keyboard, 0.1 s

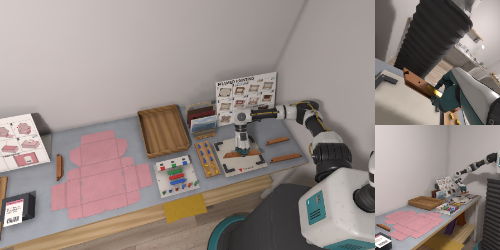R 376 1164 637, 4 98 -17, 12 -18 -98, 9, tips 15 30 124, 15 64 125, 7 45 63, -10 43 56, -22 42 51. Base. Camera 1292, 5 82 57, 100 -6 0

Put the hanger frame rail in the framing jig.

> d14 f18 s3 i1 q3 x9 thumb 0 -1 1
